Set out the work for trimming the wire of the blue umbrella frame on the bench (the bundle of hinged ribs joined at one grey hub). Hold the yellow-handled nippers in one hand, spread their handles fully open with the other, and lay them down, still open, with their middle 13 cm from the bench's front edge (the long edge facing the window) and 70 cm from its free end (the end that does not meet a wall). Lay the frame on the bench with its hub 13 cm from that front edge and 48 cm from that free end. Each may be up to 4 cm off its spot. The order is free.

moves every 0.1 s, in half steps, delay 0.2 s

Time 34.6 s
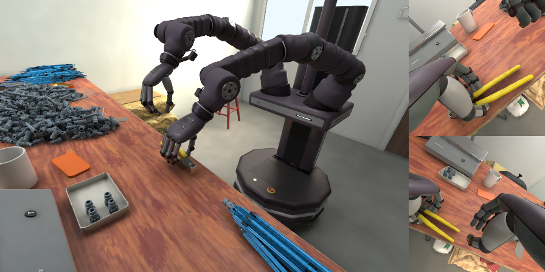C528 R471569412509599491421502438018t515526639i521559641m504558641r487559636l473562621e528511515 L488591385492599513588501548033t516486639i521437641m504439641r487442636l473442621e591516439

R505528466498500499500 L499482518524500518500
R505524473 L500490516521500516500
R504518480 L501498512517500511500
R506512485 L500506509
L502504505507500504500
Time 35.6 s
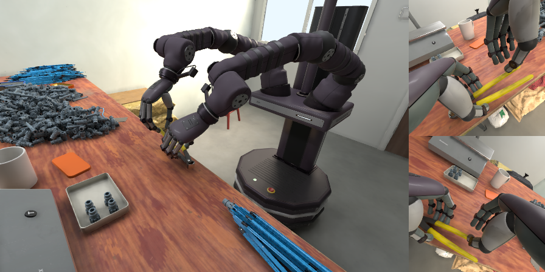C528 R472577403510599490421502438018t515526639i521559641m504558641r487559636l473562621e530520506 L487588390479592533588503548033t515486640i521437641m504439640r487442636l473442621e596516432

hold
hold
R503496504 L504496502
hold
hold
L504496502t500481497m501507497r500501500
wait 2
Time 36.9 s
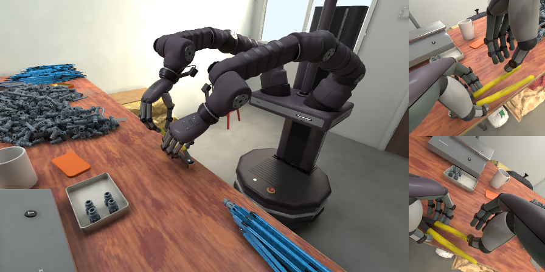C528 R473578403510599489421502439018t515526639i521559641m504558641r487559636l473562621e529519508 L487588390479592533588503548033t515486640i521437641m504439640r487442636l473442621e596515432

R506528501
hold
hold
hold
hold
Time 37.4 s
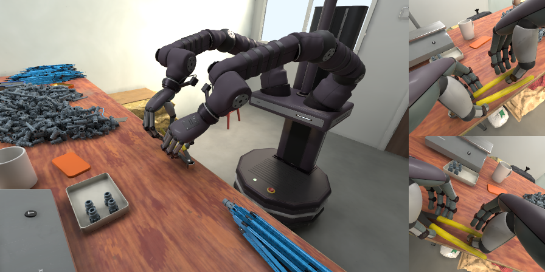C528 R474585404513598486419502441018t515526639i521559641m504558641r487559636l473562621e527519510 L487588390479592533588503548033t515486640i521437641m504439640r487442636l473442621e596515432

R504498502t500505500i500495500m500495500r500495500l500494500
R505498503
Ri500495500m500495500r500495500l500494500e503498495
Rt500504500i500495500m500495500r500495500l500494500
Rt500498500i500495500m500495500r500495500l500494500
Ri500499500m500495500r500495500l500495500
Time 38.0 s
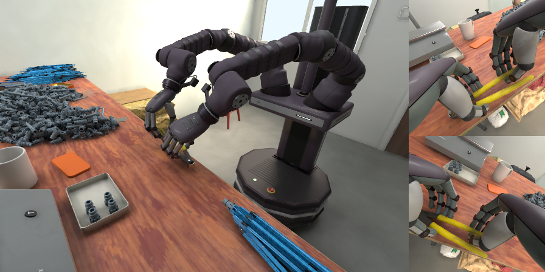C528 R474585404513598486419502441007t515530640i521553641m504552641r487553636l473554621e528518510 L487588390479592533588503548033t515486640i521437641m504439640r487442636l473442621e596515432

Rt500505499i500498499m500499499r500495500l500497500
Rt501515496i499495497m500499498
Rt502522494i499490496m500498498
Rt502521493i499489495m500495497r501496498
Ri499488495 Lt501490499i500506498m500504498r500501500
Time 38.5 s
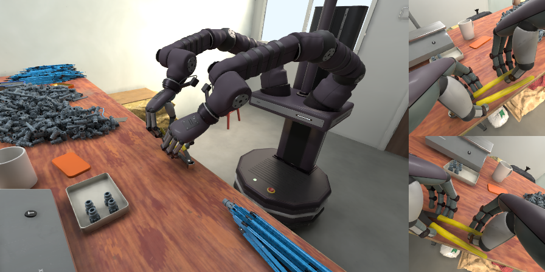C528 R474585404513598486419502441004t515532639i521551641m504551640r487547637l473549621e528518510 L487588390479592533588503548033t515486640i521437641m504439640r487442636l473442621e596515432

Rl500499500 Lt499500500i500501500m500501500r500500501
Lt500502500i500498500m500498500r500498500l500498500
Lt500503500i500496500m500496500r500496500l500496500
Ll500496500
Lt500502500
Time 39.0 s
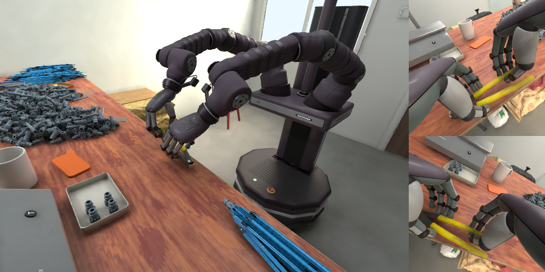C528 R474585404513598486419502441004t516532639i521551641m504550640r488546636l473548621e528518510 L487588390479592533588503548038t515489640i521435641m504437640r487440637l473440621e596515432

Lt500497500i500498500m500496500r500491499l500490500
Lt500496500r500492499
L504488502497500501500t500496500l500492500
L505466503495498504500t500497500
L506456510491496513500
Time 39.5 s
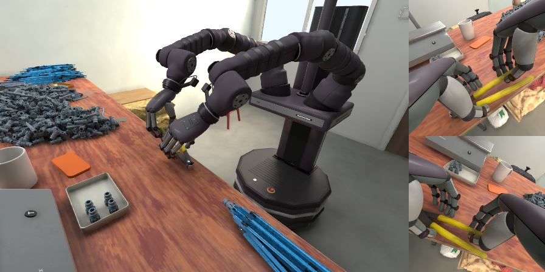C528 R474585404513598486419502441004t516532639i521551641m504550640r488546636l473548621e528518510 L487588390479592532588503548041t515487640i521432641m504432640r487431636l473429621e596515432

L506464523485492524500
L505482537479488530500
L504496543476484535500
L503500545476484537500
L503502545476484535500
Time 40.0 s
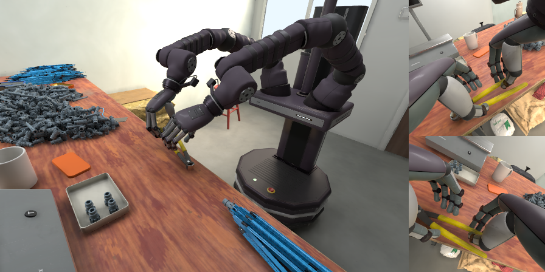C528 R474585404513598486419502441004t516532639i521551641m504550640r488546636l473548621e528518510 L487583393466591523584518551039t515485640i521432641m504431640r487430636l473428621e601504434

L503502540478486532500
L502502535481488526500
L503500524485492519500
hold
hold
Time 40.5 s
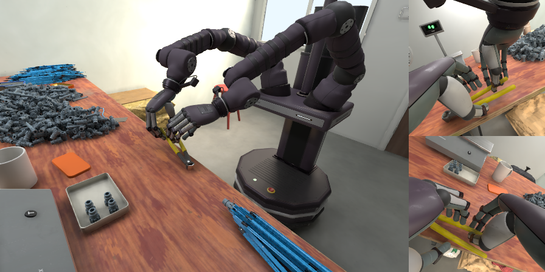C528 R474585404513598486419502441004t516532639i521551641m504550640r488546636l473548621e528518510 L486583400445584505572544554039t515485640i521432641m504431640r487430636l473428621e605496436

hold
hold
hold
L503508506500500504500t500494500i500506500m500505500r501505500l500505500
L503516511501500507500
Rt501519494m501496499 L502528517500500509500i500506499m500505500r500505500l500505500
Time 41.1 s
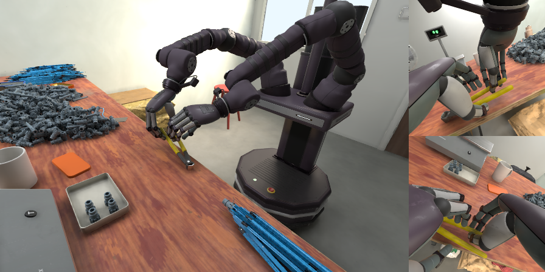C528 R474585404513598486419502441004t516532639i521551641m504550640r488546636l473548621e528518510 L486583401442582502570548554036t515484640i521433641m504432640r487431636l473429621e606496436

L500532521500500509500t500498499m500501500r500504500l500503500
L500532521t501492498i500505498m500502499
L500530516t500497499i500502500m500501500
L501518512t501491498i500504499m500503499
Lt501487497i500507498m500504499r500505500l500506500
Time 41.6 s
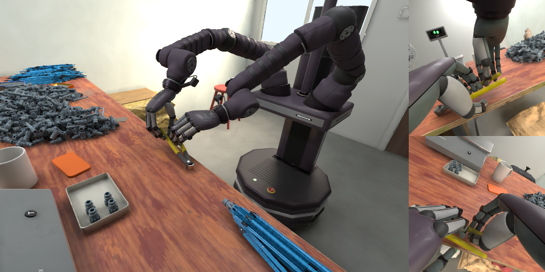C528 R474585404513598486419502441004t516532639i521551641m504550641r488546636l473548621e528518510 L485589404439579502567551554022t515475639i521440640m504437640r488438636l473435621e605499433

Lt499504501i500498500m500499501r499500500l500501500
Li500497501r500499500
Li500496501m500497502l500498500
hold
Lt500496500i500505500r500505500l500501500
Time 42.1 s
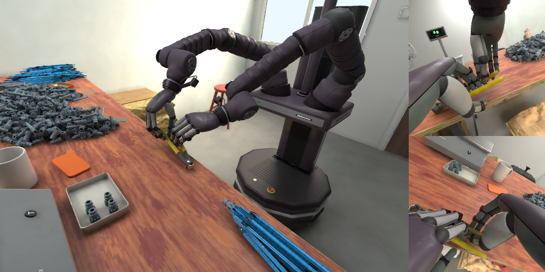C528 R474586404513598486419502441004t515532639i521551641m504550641r488547636l473548621e528518510 L485590405438578502567551553022t515476639i521439640m504439640r487438636l473435621e605501432

Li500505500
R502496501 L504502502t501495500i500505500r500500499
R498494499 L505504503502502501500t500496500i500499499r500499499
R496494498501500498500 L507506504i500499499
R495494497501498498500 L509506505502504501500t500497500
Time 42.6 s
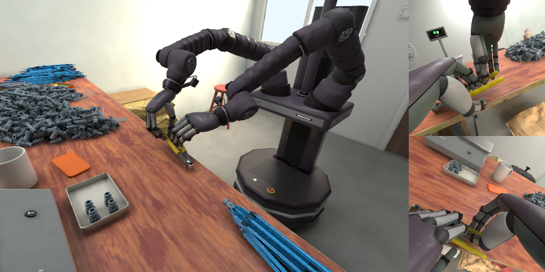C528 R474586404513598486419502441004t515532640i521551641m504550641r488546636l473548621e528518510 L485590405438578502567552553017t515472639i521441641m504440640r487439636l473435621e605501432

R494494499 L509506505501506498500t500497501
R491494500498496499500t502521492 L511506506499506497500i500501500
R490492501496496498500 L514504508495508497500t500497500
R487490502493496496500 L516500509489512494500t500495499
R485488503489498494500t502522493i499491496 L519494508486516492500t500495500
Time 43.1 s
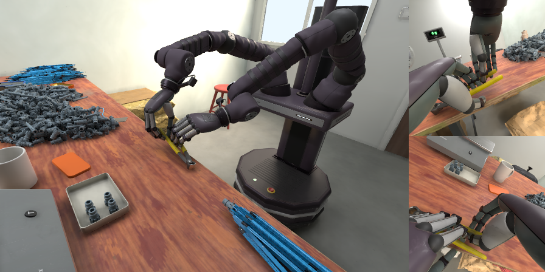C528 R473585403515598486420503440004t515530640i521549640m505549640r488546636l473548621e527521509 L486591406438578504569552550017t515468640i522435642m504436641r487436637l473434621e606501430

R484486505487500495500 L519490506484518491500t500497500
R483486507487500495500i498492497m500498499l500499499e482522520 L520488504484522491500t500498500
R483484507488500498500t502523492i498492496r500498499e482522520 L523486503486524492500t500499499i499506498m500503499l500501500
R480484507489500499500 L523486503487528495500t501493497i499510497m500505498
R479486505491500500500i499491495 L524488502488530496500t501487495i499514496m500507497r501504499l500502499
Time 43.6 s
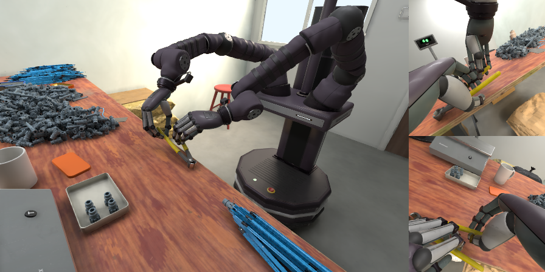C528 R472584403519596479422502438004t515531640i521550640m505549640r488545635l472548621e524524512 L489589407442582503577553535013t515463639i522434642m504436642r487436637l473436621e610499429

R481490506493500501500t502521493 L525492500492530498500t502484494i499515495m500507497r501504498
R482494504i499489495 L526496498496530498500t501489495r501504499
R482496504496498503500 L527498496498528499500i499512496m500506498r500504499
R482498504 L525500495499528502500t501492497
R484498505498498504500 L522500496499526502500
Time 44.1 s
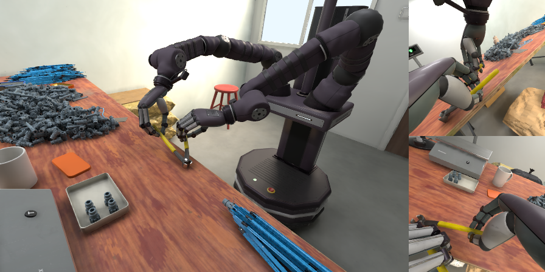C528 R469582403519595475422499438003t516532639i521551641m504549641r488544635l473547620e523526514 L493588408445583510583553518000t516454636i521439641m504439640r488438636l473438620e617501421

R484498505 L521500495499522502500
L517498493499516502500t501491496
R488498505499500502500 L515498494499512502500
R488498505 L512500495i499512496r501504498
Lt500492497i499513495
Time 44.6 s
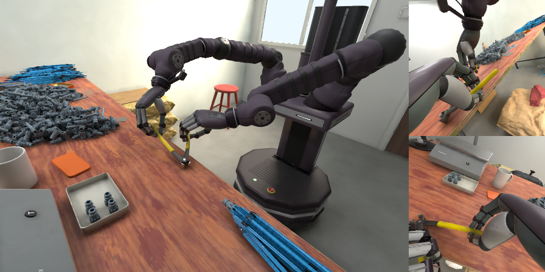C528 R468582402519595475423498436003t517532639i521551641m504549641r488544635l473547620e523528513 L496589407447583517584553504000t516453636i521439641m504440641r487438636l473438620e628513408

R490496506499500502500t499521493 L510500499m500506497
Lr500503499
Li499514495
Ri499490496
L506500501
R490496510498504504500t498521493 L500500500500498500500
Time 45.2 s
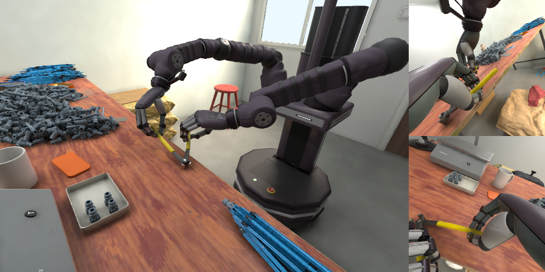C528 R468583402519595475424498436003t517531640i521550641m504549640r488544635l473547620e523529513 L496588407447583519584554502000t516453636i521438641m504441640r487438636l473438620e631518405

R487496511496506507500 L488500501500496500500
R475496513493508512500 L475500500499496502500
R460500515489506517500i499490495 L459500500500498504500
R442504514485506524500 L443502501500500509500i500511497m500504499
R426506515482506529500 L428504499501502512500t501492497m500502500r500503499
R415510513479508534500 L417506503500504513500
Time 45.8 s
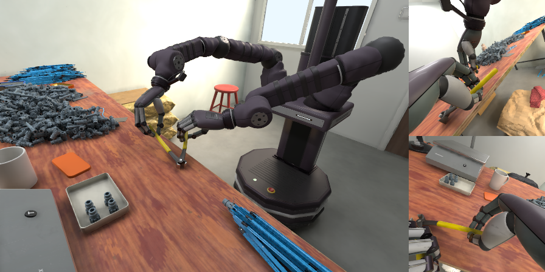C528 R464582403512595470422491438003t517532639i521551641m504549641r488544635l473547620e521527517 L491589407446582518584555503000t516453636i521442640m504443639r487439636l473438620e626521406

R411514513480508537500 L410508502499504515500t501491496i499510496m500502499
R411520513480508537500 L410510499499502515500i499511496
R414524512480508537500t497519493i499487494m500495497r501497499 L414514495500500513500
R423532513481508535500 L423518490500500513500
R431534510483508532500 L434524492501500512500
